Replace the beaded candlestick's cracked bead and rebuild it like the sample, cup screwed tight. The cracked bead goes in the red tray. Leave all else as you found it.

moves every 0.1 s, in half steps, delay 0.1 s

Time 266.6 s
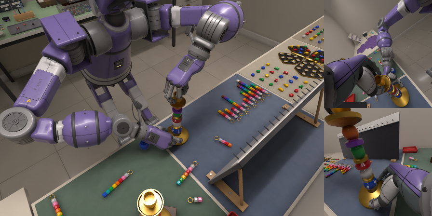C547 R506658361547571553575499434041t515509625i516585626m506543573r490541565e393607335 L510606364500600501583500556033t515477624i524429625m506429625r490460566e560576442

L498502499498574499500
L500500500500536500500
hold
hold
hold
L500502497500496500500t500496500i500505500m500505500
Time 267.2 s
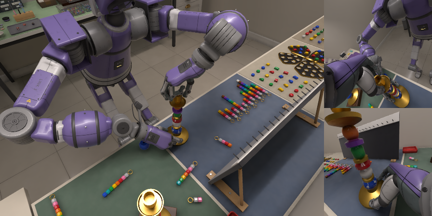C547 R506658361547571553575499434041t515509625i516585626m506543573r490541565e394607335 L510606364499600500599501516033t515477624i524429625m506429625r490460566e556580431

L501502498500492500500
L500502500500490500500t500496500i500505500m500505500
L500500500500490500500t500501500i500505500m500505500
L500500500498490499500i500505500m500505500
L500500500500484500500i500505500m499500500e506490512
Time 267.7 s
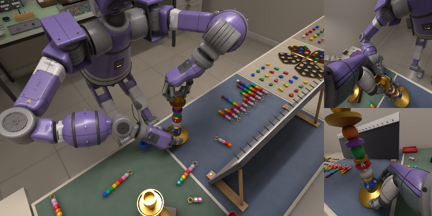C547 R506658361547571553575499434041t515509625i516585626m506543573r490541565e393607335 L509606364500600500597500523025t515475624i524435626m506435625r490460566e557580432

L503500500501460498500t500496499i500501499m500501499
L503500500500432500500t501492499i499503499m500503499r500500498
L503500500500408500500t501488498i499504498m500506498r500500497
L502500501500398500500i499506498e515454561
L500500500500392500500r500500497
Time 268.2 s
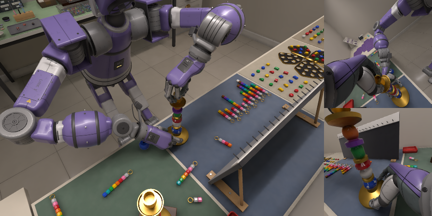C547 R506658361547571553575499434040t515509625i516585626m506543573r490541565e393607335 L510606364500600501571499570022t515473624i524436625m506435625r490460564e561574444

L500500500497394500500r500500497
L500500500497396500500
L500500500500396500500r500500497
L500500500500394500500e462440457
L500500500500392500500
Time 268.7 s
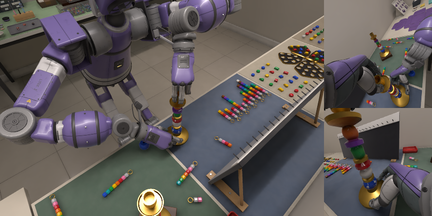C547 R506658361547571553575499434041t515509625i516585626m506543573r490541565e394607335 L510606364499600501482499598022t514472624i524436625m506435625r490460560e556559443

L500500500501390498500r500499498
L500500500501390498500e431456422
L500500500500390497500
L500500500501390498500r500499498e428476429
L500500500501390498500
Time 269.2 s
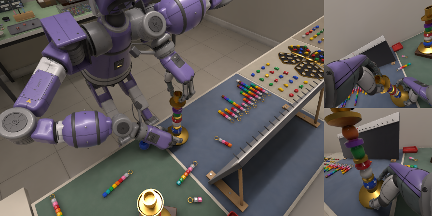C547 R506658361547571553575499434041t515509625i516585626m506543573r490541565e394607335 L510606364499600499408499538022t515472624i524436625m506435625r490459557e539550424

L500500500501392498500e430484446
L500500500501400498500e436484458
L499500502501412498500e445484470
L500500500500446500500e463484486
L500500500500478500500
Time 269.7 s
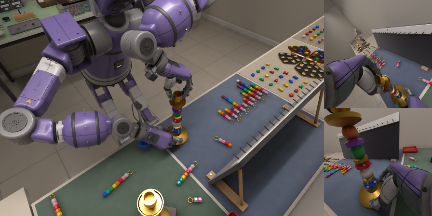C547 R506658361547571553576499434041t515508625i516585626m506543573r490541565e394607335 L510606364500600500410500457022t515473624i524436625m506435625r490458556e526547414

L500500500500496500500
hold
Lt501492498i499504499m500505498r500499500
L500500500500506500500t501497499i500502499m500502499
L500500500500512500500t500501500i500499500m500499500r500501500
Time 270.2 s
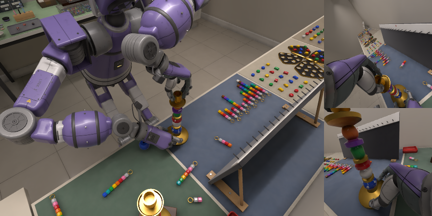C547 R506658361547571553576499434041t515508625i516585626m506543573r490541565e394607335 L510606364500600500414500448022t515473624i524436625m506436625r490457556e524545414

L501500498500538500500t500501500i500499500r500501500
L501500498500570500500t500502500i500498500m500498500
L500500500500592500500t500502500i500498500m500498500
L500500500500602500500t499504500i500496500m500496500e552490554
L500500500500606500500i500496500m500496500r500500502
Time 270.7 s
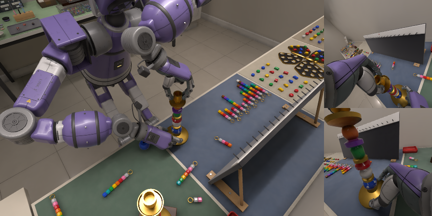C547 R506658361547571553575499434041t515508625i516585626m506543573r490541565e393607335 L510606364500600500400500502027t515475624i524433625m506433625r490458556e533543422

L500500500500608500500t500501500r500501505e582536560
L500500500499608502500i500498500r500501505e592566560
L503500500500608503500r500501506
L502500501500606500500r500501505
L500502500500608500500r500501504
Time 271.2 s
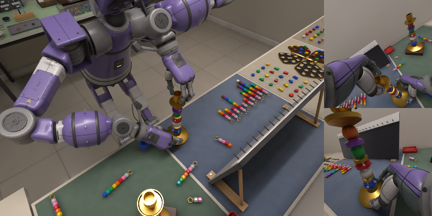C547 R506658361547571553575499434041t515508625i516585626m506543573r490541565e393607335 L510606364500600500447500585033t515477624i524429625m506429625r490459562e553556439

L500502500500608500500r500500503
L504500498502604501500
L503500500502602501500
L501502498500604503500
L501502498500606503500
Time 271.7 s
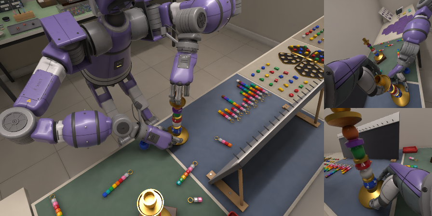C547 R506658361547571553575499434041t515509625i516585626m506543573r490541565e393607335 L510606364501600501540499592033t515477624i524429625m506429625r490460566e561572446

L501502498500608500500e491544448
L500502497500606500500
L500500497500598500500e471520431
L500500500500570500500
L500500500500532500500
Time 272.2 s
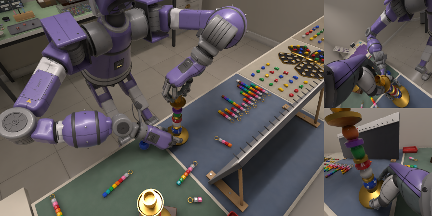C547 R506658361547571553575499434041t515509625i516585626m506543573r490541565e393607335 L510606364500600500597500524033t515477624i524429625m506429625r490460566e556579432

hold
hold
Lm500501500
L500500500498496499500t500496500i499504500m500505500
L500500500498492499500
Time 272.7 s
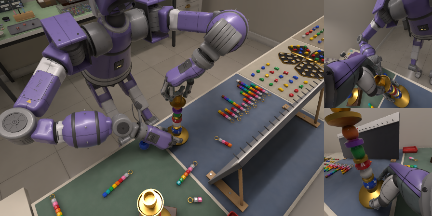C547 R506658361547571553575499434041t515509625i516585626m506543573r490541565e393607335 L510606364500600500599500517031t515476624i524430625m506431625r490460566e556580431

L501500498500490500500t500496500i500504500m500505500
L501502498500490500500t500501500i500504500m500505500
L500502500500490500500i500504500m500505500
L500500500500486500500i500504500m500501500
L501500498500460500500t500498500i500500499m500502499e513484529
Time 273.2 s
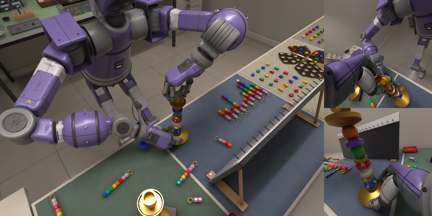C547 R506658361547571553575499434041t515509625i516585626m506543573r490541565e393607335 L509606364500600500596500527025t515476624i524436625m506436626r490460566e557579433

L503502500500432500500t500494499i500501499m500504498r500500499
L503500502500410500500t501489498i499503499m500506498r500500497
L502500501500398500500t501489497i499505499m500506497
L500500500500394500500m500507497r500500497e506448546
L500500500499394502500t501491498i499506499r500500497
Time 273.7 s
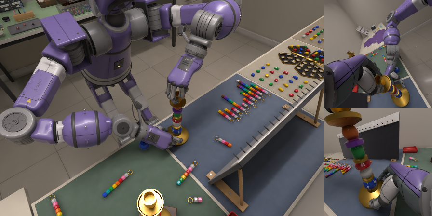C547 R506658361547571553575499434041t515509625i516585626m506543573r490541565e393607335 L510606364501600501548499588022t515473624i524436625m506436625r490460563e561570446

L500500500499394502500
L500500500500396500500r500500497e473438480
L500500500500394500500r500500497
L500500500500390500500
L498500499500392497500t502490498r500499497e439448428
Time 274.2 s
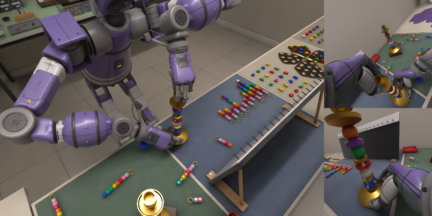C547 R506658361547571553576499434041t515509625i516585626m506543573r490541565e394607335 L510606364499600500454499589022t514473624i524436625m506436625r490460558e553556440

L498500499500390497500
L498500499501388498500e425464423
L500500500501388498500r500499499
L500500500501390498500
L498500499501390498500e431490442
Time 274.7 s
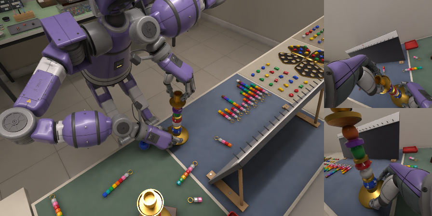C547 R506658361547571553575499434041t515509625i516585626m506543573r490541565e394607335 L510606364499600499400499509022t514473624i524437625m506437625r490458556e536549421

L498500499501400498500e435482457
L498500499501412498500e447488468
L498500499500442500500e464492481
hold
Rm500500499
